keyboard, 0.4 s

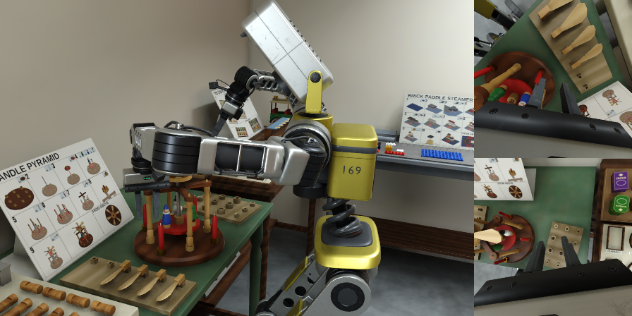R -66 358 1464, -48 88 3, 6 0 100, 33. L -221 480 1070, 0 100 1, -95 0 -32, 30. Base. Camera 642, 1 29 96, 100 -2 0

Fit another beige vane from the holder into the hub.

L> a22 f30 s19 e17 z3
